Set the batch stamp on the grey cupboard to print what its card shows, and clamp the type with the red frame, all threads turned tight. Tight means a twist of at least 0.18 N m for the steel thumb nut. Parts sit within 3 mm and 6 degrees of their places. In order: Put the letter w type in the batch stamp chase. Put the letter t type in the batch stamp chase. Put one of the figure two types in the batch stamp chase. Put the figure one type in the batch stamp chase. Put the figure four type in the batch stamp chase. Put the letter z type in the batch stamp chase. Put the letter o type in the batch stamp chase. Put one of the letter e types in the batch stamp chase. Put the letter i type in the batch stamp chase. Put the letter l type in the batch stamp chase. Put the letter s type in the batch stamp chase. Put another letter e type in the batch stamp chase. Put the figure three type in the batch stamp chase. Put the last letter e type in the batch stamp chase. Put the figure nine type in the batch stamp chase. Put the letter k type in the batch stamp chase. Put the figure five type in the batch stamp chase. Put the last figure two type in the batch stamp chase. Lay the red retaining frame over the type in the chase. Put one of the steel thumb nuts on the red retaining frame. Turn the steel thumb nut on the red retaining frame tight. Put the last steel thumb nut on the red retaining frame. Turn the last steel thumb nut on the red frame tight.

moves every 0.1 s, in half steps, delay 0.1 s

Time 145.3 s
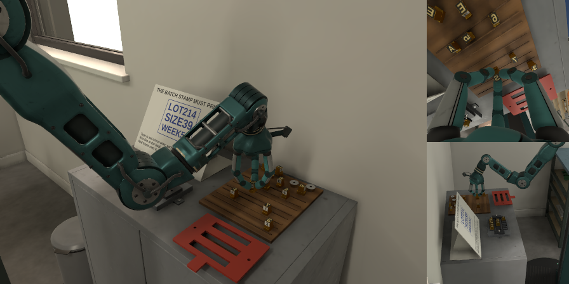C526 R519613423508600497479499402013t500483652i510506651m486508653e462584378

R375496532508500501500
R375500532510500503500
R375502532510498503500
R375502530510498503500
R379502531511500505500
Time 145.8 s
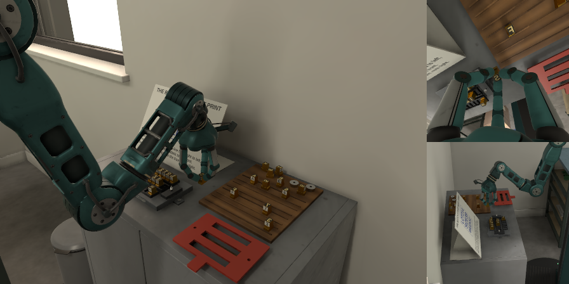C526 R487613431507600505480506402013t500483652i510506651m486508653e441592374

R394506527511500505500
R412510523509498505500
R442514515
R467518508
R485512504502500502500
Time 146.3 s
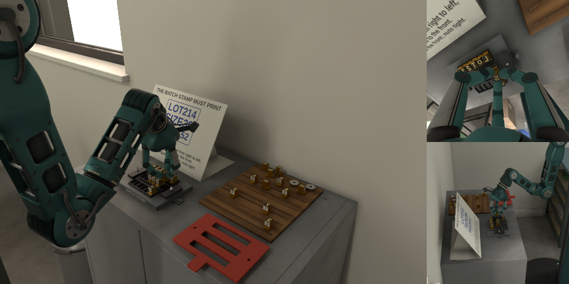C526 R464615437504599512480512403013t500483652i510506651m486508653e430594366

hold
hold
Ri499499500
hold
hold
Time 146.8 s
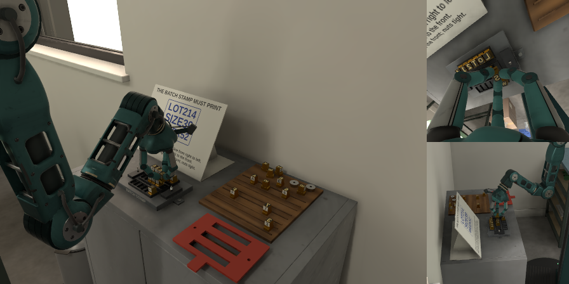C526 R463616438503599512480513403013t500483652i510506651m486508653e429594365

hold
R500514502498500504500
R499528504495498507500
R501524504
R502514502
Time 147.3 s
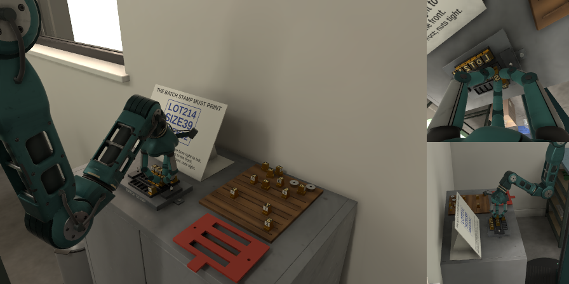C526 R463620438500599510480510402013t500483652i510506651m486508653e429594365

R500508498
R497508494498500500500
R498508498492500499500
R499508504486500498500
R499506508482500498500i500498500m506496497
